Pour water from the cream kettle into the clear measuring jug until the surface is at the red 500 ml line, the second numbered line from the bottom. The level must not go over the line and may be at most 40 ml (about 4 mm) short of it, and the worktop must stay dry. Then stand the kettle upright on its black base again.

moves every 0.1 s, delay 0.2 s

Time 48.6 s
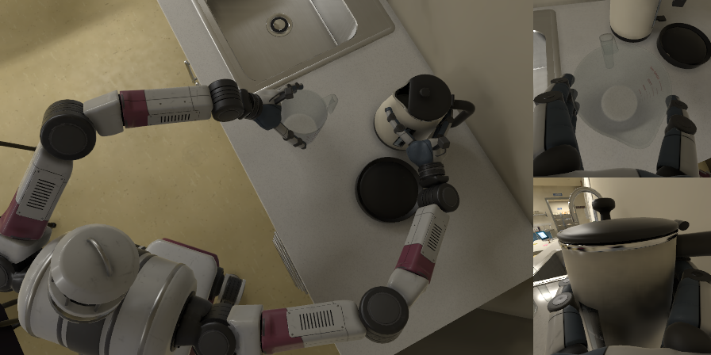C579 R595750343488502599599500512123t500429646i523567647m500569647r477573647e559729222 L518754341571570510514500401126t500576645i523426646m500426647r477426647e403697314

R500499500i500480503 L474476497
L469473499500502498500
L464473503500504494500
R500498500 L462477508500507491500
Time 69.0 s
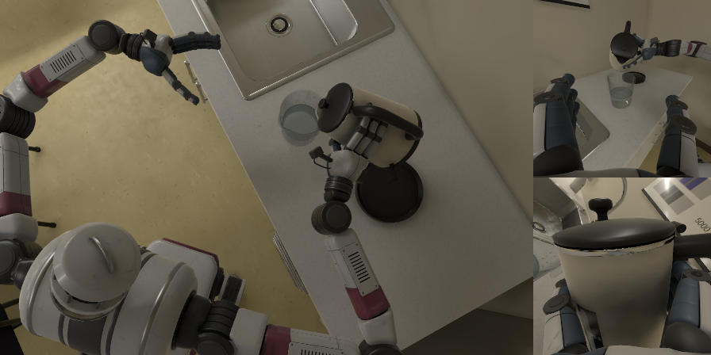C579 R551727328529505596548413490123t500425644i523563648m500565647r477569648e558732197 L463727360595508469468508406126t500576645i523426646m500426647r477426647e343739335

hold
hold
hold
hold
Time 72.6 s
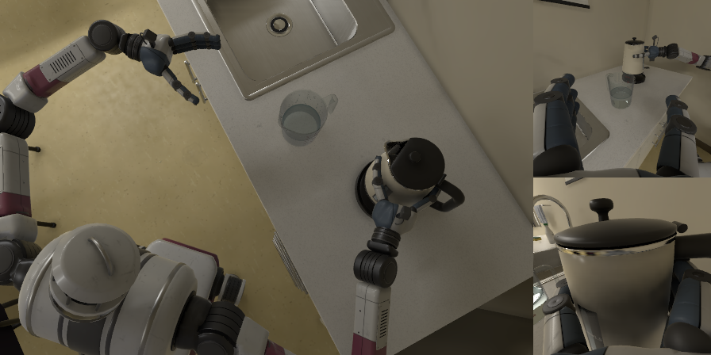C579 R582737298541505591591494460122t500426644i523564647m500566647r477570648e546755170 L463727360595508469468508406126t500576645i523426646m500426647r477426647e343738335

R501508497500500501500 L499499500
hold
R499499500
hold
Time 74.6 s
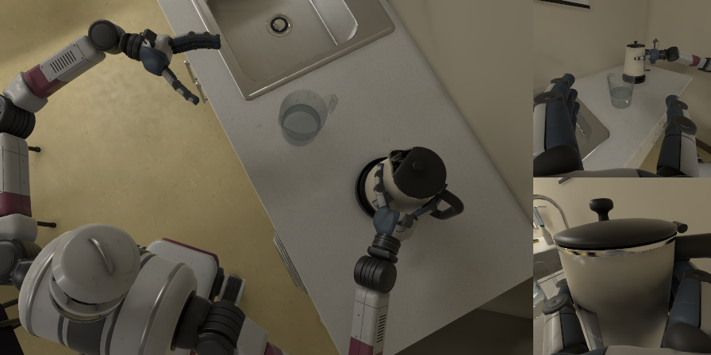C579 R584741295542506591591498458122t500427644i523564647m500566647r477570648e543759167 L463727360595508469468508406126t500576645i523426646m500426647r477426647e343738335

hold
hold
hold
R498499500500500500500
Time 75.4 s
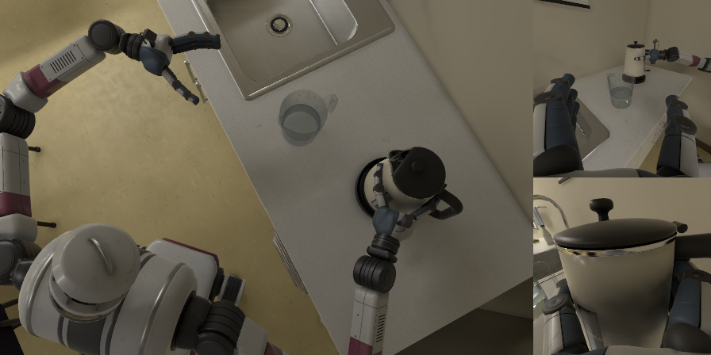C579 R583742295542505591591499458122t500427644i523564647m500566647r477569648e543760167 L463727360595508469468508406126t500576645i523426646m500426647r477426647e343738335

R498505500500500500500
R499505499
R499505499
R500503500
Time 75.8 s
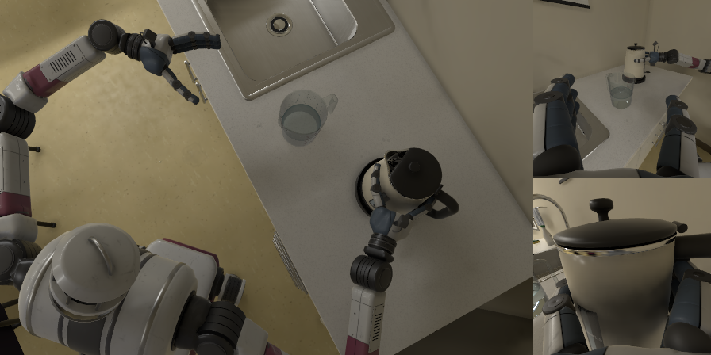C579 R582745296542505591591499458122t500426644i523564647m500566647r477569648e542762167 L463727360595509469468508406126t500576645i523426646m500426647r477426647e343738335

R499501500
hold
hold
hold
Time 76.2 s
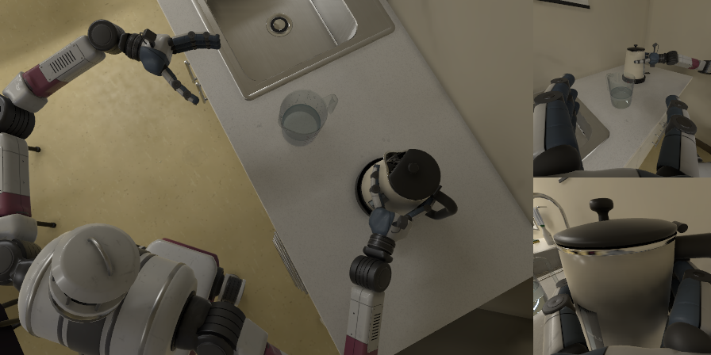C579 R582746295542505591591499458122t500427644i523564647m500566647r477569648e542763167 L463727360595508469468508406126t500576645i523426646m500426647r477426647e343738335

hold
hold
hold
Rt500531506m500479503
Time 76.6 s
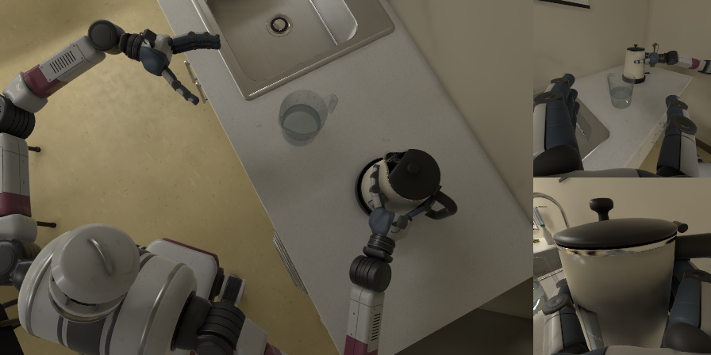C579 R582746296542505591591499458122t500427644i523564647m500567647r477569648e542762167 L463727360595508469468508406126t500576645i523426646m500426647r477426647e343738335

hold
hold
hold
hold
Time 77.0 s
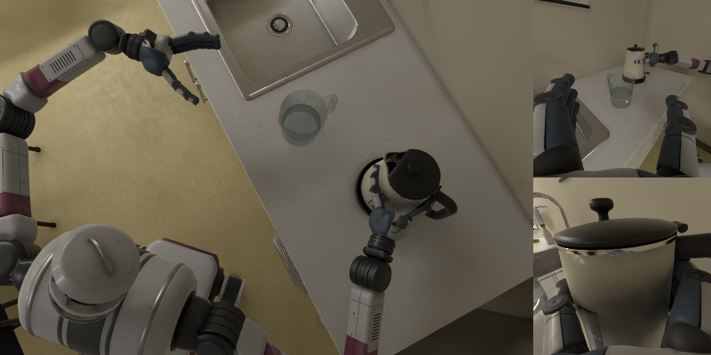C579 R582746296542505591591499458122t500427644i523564647m500567647r477569648e542762167 L463727360595508469468508406126t500576645i523426646m500426647r477426647e343738335

hold
hold
hold
hold
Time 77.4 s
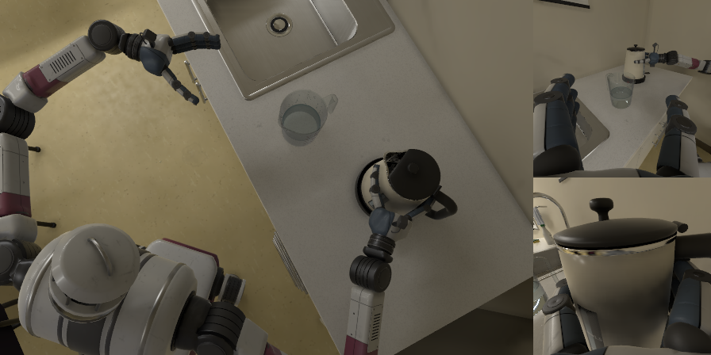C579 R582746296542505591591499458122t500427644i523564647m500567647r477569648e542762167 L463727360595508469468508406126t500576645i523426646m500426647r477426647e343738335

hold
hold
hold
hold
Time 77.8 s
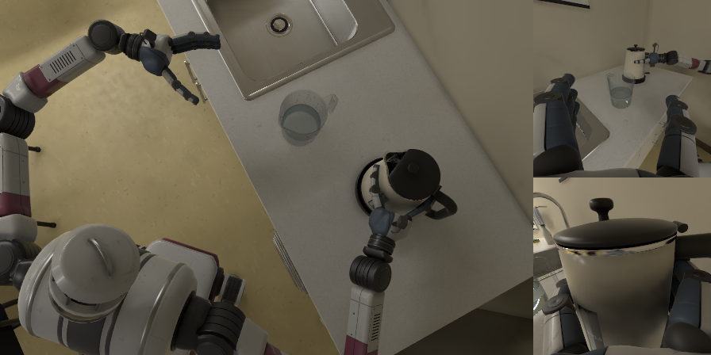C579 R582746296542505591591499458122t500427644i523564647m500567647r477569648e542762167 L463727360595508469468508406126t500576645i523426646m500426647r477426647e343738335

hold
Rt500530506i500479503r500481505
hold
hold
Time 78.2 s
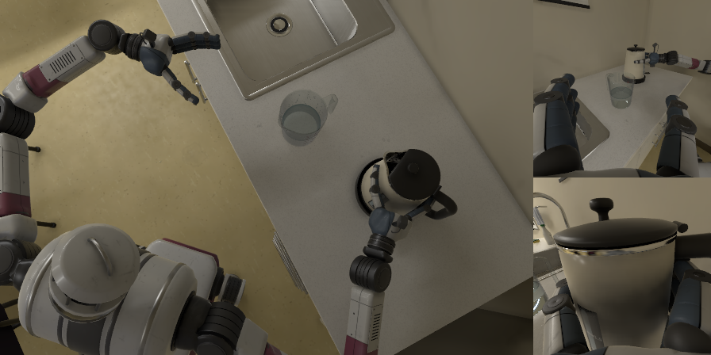C579 R582746295542505591591499458122t500427644i523564647m500567647r477569648e542762167 L463727360595508469468508406126t500576645i523426646m500426647r477426647e343738335

hold
hold
hold
hold
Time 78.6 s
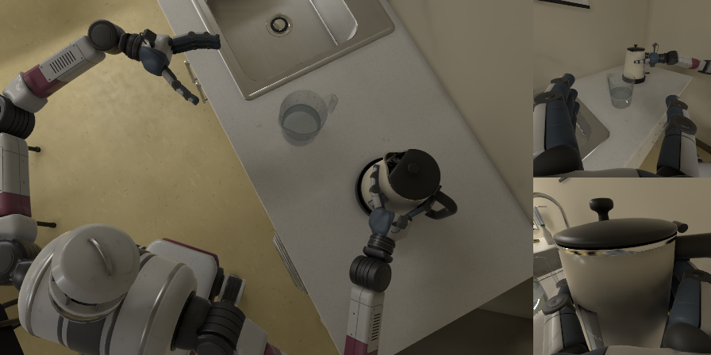C579 R582746296542505591591499458122t500427644i523564647m500566647r477570648e542762167 L463727360595508469468508406126t500576645i523426646m500426647r477426647e343738335

hold
hold
hold
hold
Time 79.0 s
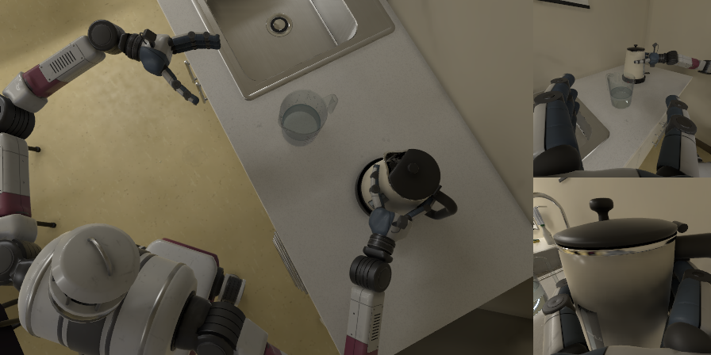C579 R582746296542505591591499458122t500427644i523564647m500566647r477570648e542762167 L463727360595508469468508406126t500576645i523426646m500426647r477426647e343738335

hold
hold
hold
hold
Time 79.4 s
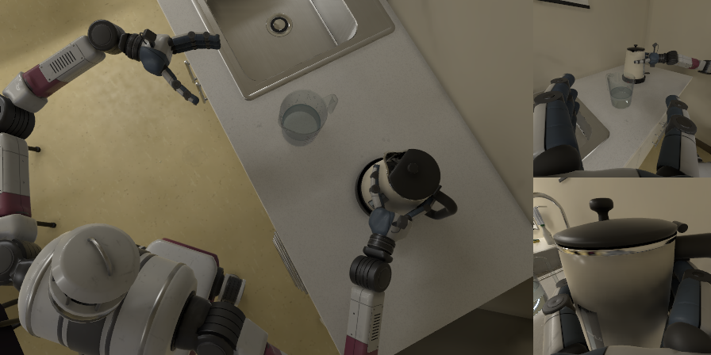C579 R582746296542505591591499458122t500427644i523564647m500566647r477570648e542762167 L463727360595508469468508406126t500576645i523426646m500426647r477426647e343738335

hold
hold
Rt500529506
hold
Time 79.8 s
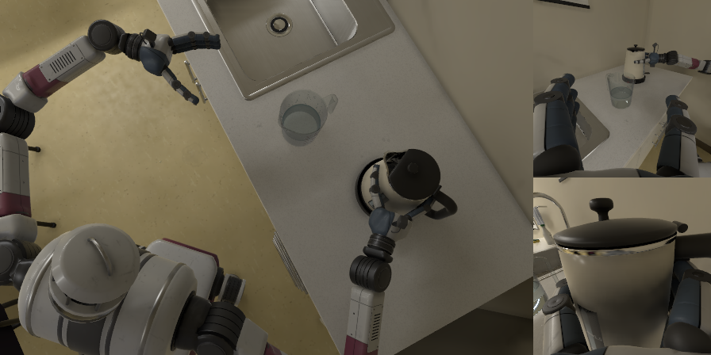C579 R582746296542505591591499458122t500427644i523564647m500566647r477570648e542762167 L463727360595508469468508406126t500576645i523426646m500426647r477426647e343738335

hold
hold
hold
hold
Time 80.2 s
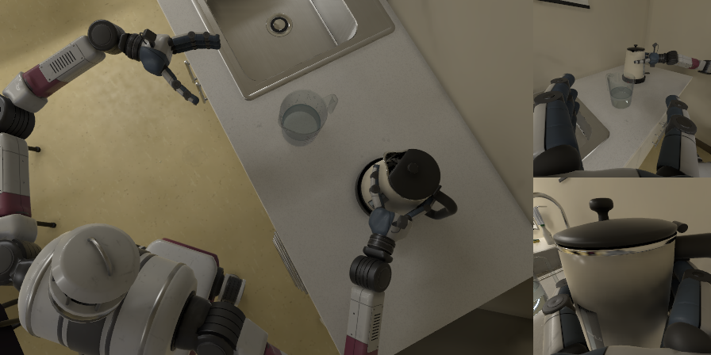C579 R582746296542505591591499458122t500426644i523564647m500566647r477569648e542762167 L463727360595508469468508406126t500576645i523426646m500426647r477426647e343738335

hold
hold
hold
hold
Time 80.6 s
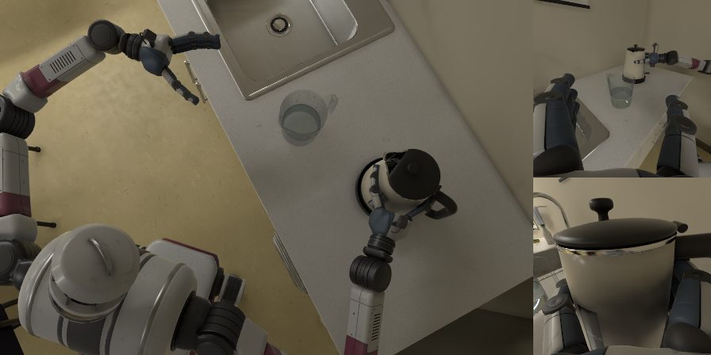C579 R582746296542505591591499458122t500426644i523564647m500566647r477569648e542762167 L463727360595508469468508406126t500576645i523426646m500426647r477426647e343738335

hold
hold
hold
hold
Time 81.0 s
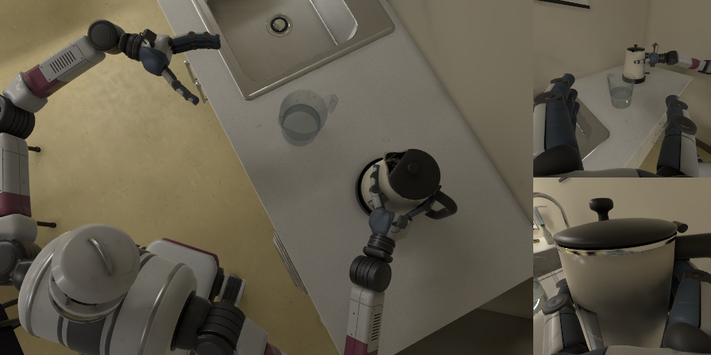C579 R582746296542505591591499458122t500426644i523564647m500566647r477569648e542762167 L463727360595508469468508406126t500576645i523426646m500426647r477426647e343738335

hold
hold
hold
hold
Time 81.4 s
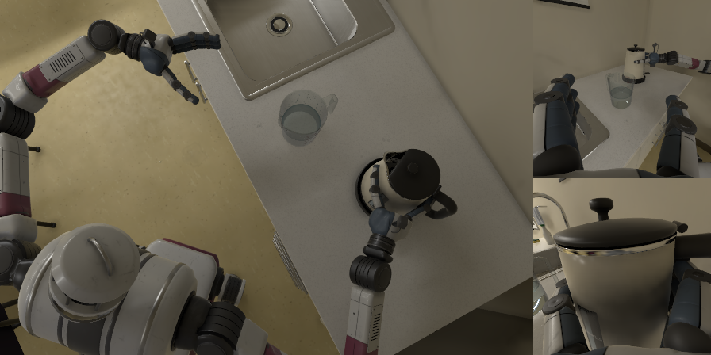C579 R582746296542505591591499458122t500426644i523564647m500566647r477569648e542762167 L463727360595508469468508406126t500576645i523426646m500426647r477426647e343738335

R500502500500500500500t500518505i500486502m500486502r500487503
Rt500504502i500497501m500497501r500497501
Rt500499500i500501500m500501500r500501500
Rt500498500i500503500m500503500r500502500
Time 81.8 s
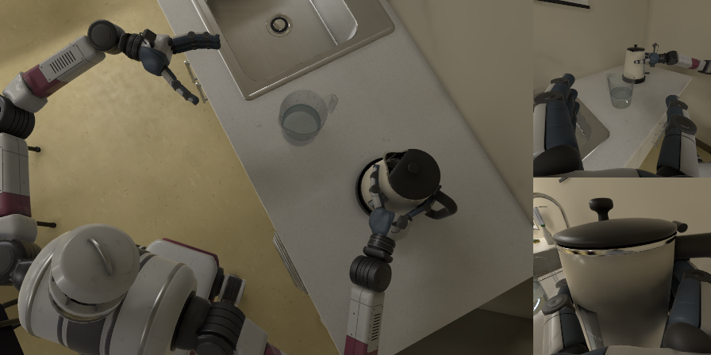C579 R582746296542505591591499458123t500426644i523564647m500567646r477570648e542762167 L463727360595508469468508406126t500576645i523426646m500426647r477426647e343738335

Rt500498500i500503500m500503500r500503499
Rt500496499i500507500m500504500r500505498
Rt500488493i500517494m500515494r500513492
Rt500481486i500521489m500520489r500520487
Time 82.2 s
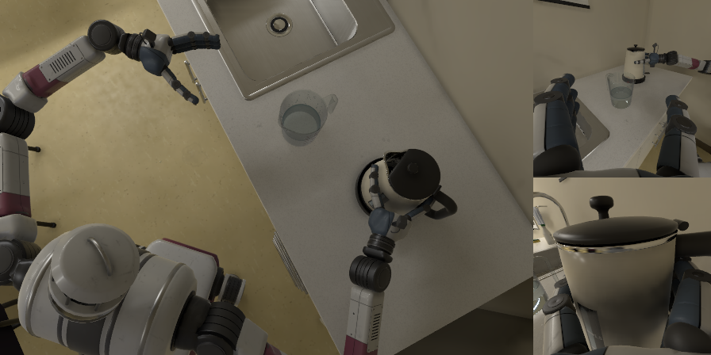C579 R582747296542505591591499458126t500422643i523569647m500571646r477574646e542763167 L463727360595508469468508406126t500576645i523426646m500426647r477426647e343738335

Rt500487491r500515490
Rt500493495i500510493r500507495
hold
Rm500501499
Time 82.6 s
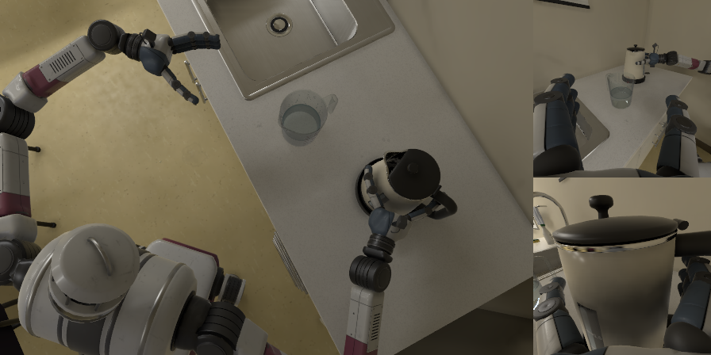C579 R582747296542505591591499458126t500408634i523588638m500589637r477591636e542763167 L463727360595508469468508406126t500576645i523426646m500426647r477426647e343738335

hold
hold
hold
hold
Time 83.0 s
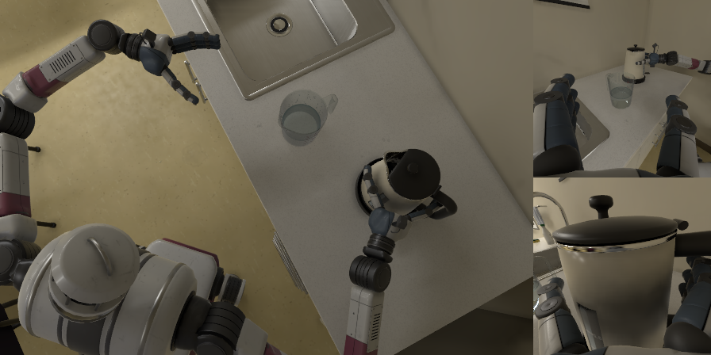C579 R582747296542505591591499458126t500407634i523591636m500590635r477590636e542763167 L463727360595508469468508406126t500576645i523426646m500426647r477426647e343738335

hold
R499501499
R499502499
R499502499500500501500
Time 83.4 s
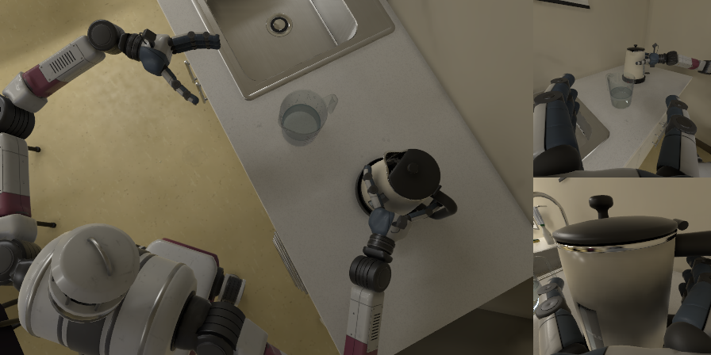C579 R582747295542505591591499458126t500407634i523591636m500590635r477590636e542763167 L463727360595508469468508406126t500576645i523426646m500426647r477426647e343738335

R499502499
R498502496
R496501492
R495501489
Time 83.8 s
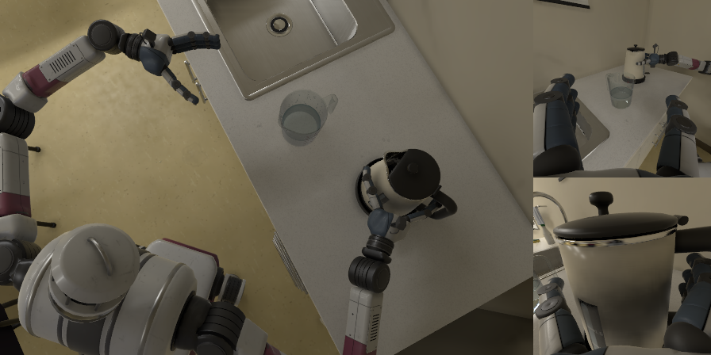C579 R582747295542505591591500458126t500407634i523591636m500590635r477590636e541763167 L463727360595508469468508406126t500576645i523426646m500426647r477426647e343738335

R493500487
R492500483
R491497479t500495495i500507496m500507496r500507496
R490491476498500501500t500490491i500512493m500511494r500512493
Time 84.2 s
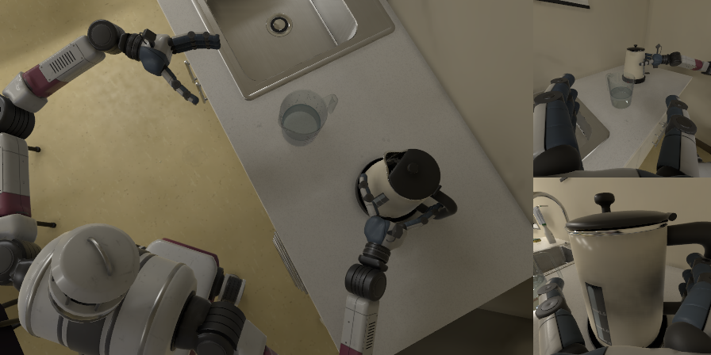C579 R579748289542505591591500458126t500407634i523591636m500590635r477590636e536764161 L463727360595508469468508406126t500576645i523426646m500426647r477426647e343738335

R490483477496500502500m500511494r500511493
R491474482494500503500
R494467487493500503500e502480494
R495465489492500503500e507492504
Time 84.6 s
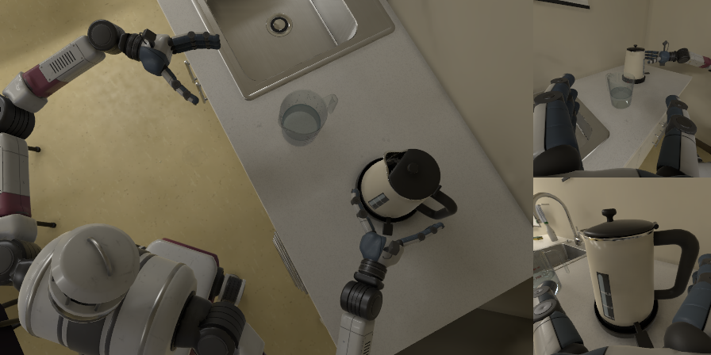C579 R575741279542511590591500458126t500399626i523602629m500602629r477602629e532756152 L463727360595508469468508406126t500576645i523426646m500426647r477426647e343738335

R495465489492500504500e510493508
R495464489492500504500e513489510
R494466490493500504500e516493516
R495468491493500503500e517495518
